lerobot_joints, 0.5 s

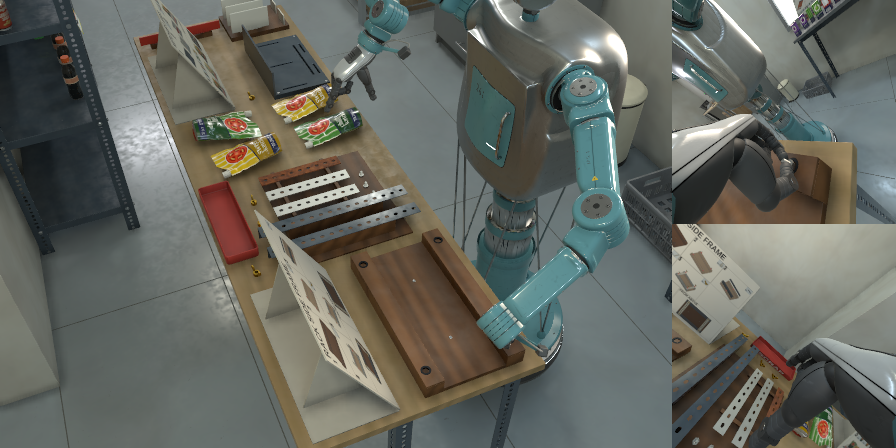R joints 125 31 -101 116 77 -80 87, 465 -85 1169, 0 0 -100, 100 0 0, 72, tips 15 -12 123, 16 105 124, 6 44 74. L joints 74 66 -95 57 121 -99 -145, 344 496 897, -6 -6 -100, 66 74 -9, 0, tips 18 -36 106, 19 -54 108, 6 -45 64. Torso joints 355. Base. Camera 997 1253 2178, -24 -67 -70, -93 37 -3
{"right_j1.pos": 124.7, "right_j2.pos": 30.9, "right_j3.pos": -101.1, "right_j4.pos": 116.2, "right_j5.pos": 77.4, "right_j6.pos": -79.6, "right_j7.pos": 87.1, "right_grip.pos": 75, "right_thumb_x.pos": 15.1, "right_thumb_y.pos": -12.3, "right_thumb_z.pos": 123.0, "right_index_x.pos": 15.6, "right_index_y.pos": 105.5, "right_index_z.pos": 123.8, "right_middle_x.pos": 6.1, "right_middle_y.pos": 43.6, "right_middle_z.pos": 74.1, "left_j1.pos": 74.3, "left_j2.pos": 65.8, "left_j3.pos": -95.5, "left_j4.pos": 56.8, "left_j5.pos": 121.2, "left_j6.pos": -99.1, "left_j7.pos": -145.4, "left_grip.pos": 0, "left_thumb_x.pos": 17.8, "left_thumb_y.pos": -36.1, "left_thumb_z.pos": 105.7, "left_index_x.pos": 19.1, "left_index_y.pos": -54.2, "left_index_z.pos": 107.8, "left_middle_x.pos": 6.5, "left_middle_y.pos": -44.5, "left_middle_z.pos": 64.4, "t1.pos": 354.5, "forward.pos": 0.0, "left.pos": 0.0, "turn_left.pos": 0.0}

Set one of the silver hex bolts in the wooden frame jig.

{"right_j1.pos": 124.7, "right_j2.pos": 30.8, "right_j3.pos": -101.1, "right_j4.pos": 116.1, "right_j5.pos": 77.4, "right_j6.pos": -79.6, "right_j7.pos": 87.1, "right_grip.pos": 75, "right_thumb_x.pos": 15.0, "right_thumb_y.pos": -12.0, "right_thumb_z.pos": 123.1, "right_index_x.pos": 15.8, "right_index_y.pos": 105.6, "right_index_z.pos": 124.2, "right_middle_x.pos": 6.1, "right_middle_y.pos": 43.6, "right_middle_z.pos": 74.0, "left_j1.pos": 73.4, "left_j2.pos": 65.1, "left_j3.pos": -95.4, "left_j4.pos": 55.6, "left_j5.pos": 121.2, "left_j6.pos": -98.7, "left_j7.pos": -146.3, "left_grip.pos": 0, "left_thumb_x.pos": 18.3, "left_thumb_y.pos": -39.1, "left_thumb_z.pos": 104.3, "left_index_x.pos": 19.5, "left_index_y.pos": -51.3, "left_index_z.pos": 106.3, "left_middle_x.pos": 6.4, "left_middle_y.pos": -44.5, "left_middle_z.pos": 64.4, "t1.pos": 354.5, "forward.pos": 0.0, "left.pos": -0.3, "turn_left.pos": 0.0}
